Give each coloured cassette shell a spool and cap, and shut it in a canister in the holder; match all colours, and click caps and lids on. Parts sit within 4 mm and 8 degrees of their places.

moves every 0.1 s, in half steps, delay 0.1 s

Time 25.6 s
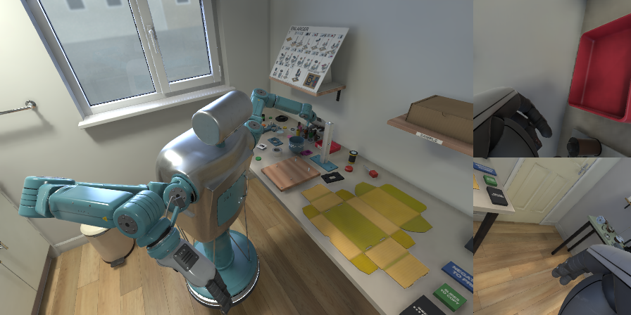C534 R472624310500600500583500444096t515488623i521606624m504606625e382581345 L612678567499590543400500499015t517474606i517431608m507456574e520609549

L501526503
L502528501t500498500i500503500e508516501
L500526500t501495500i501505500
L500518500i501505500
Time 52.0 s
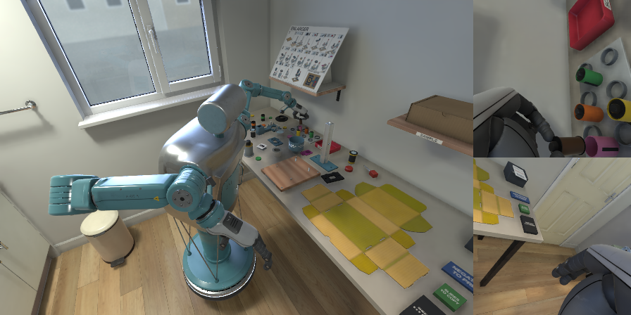C534 R493624329500600500593500462096t515488623i521606624m504606625e399581345 L595671602517590540408500538007t518469607i518439608m507455563e503602571

L500522500
L500520500
L502522501
L503524499
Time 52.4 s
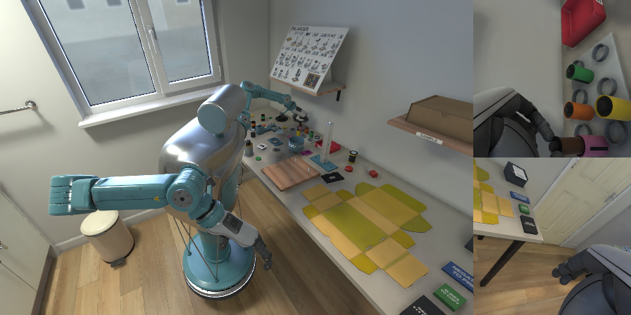C534 R493624329500600500593500462096t515488623i521606624m504606625e398581344 L595676602516590541408500538007t518469607i518439608m507455563e504604571

L503526499
L502522501
L502518501
hold
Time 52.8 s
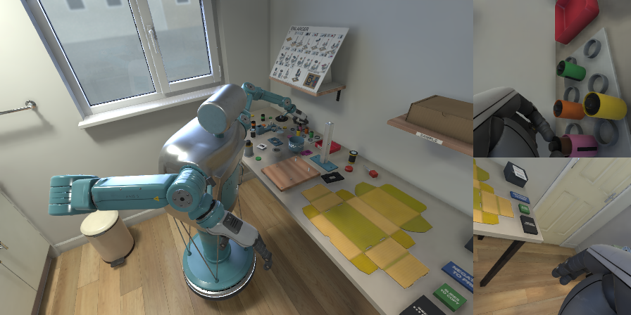C534 R493624329500600500593500462096t515488623i521606624m504606625e399581344 L595681602516590540407500538007t517469607i518438608m507455563e506607571

hold
hold
L500502500t501496498i501505498
Lt500499499i500502499
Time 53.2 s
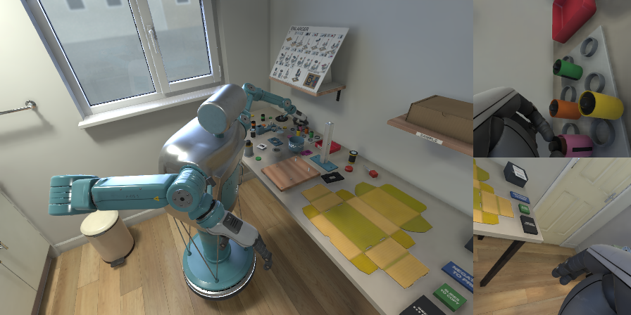C534 R493624329500600500593500462096t515488623i521606624m504606625e399581344 L596682602516590540408500538007t517469607i518438608m507455563e506607571

Lt500501500i500499500
Lt500502500
L500498500t500503500i500498500
L499494502i500497500
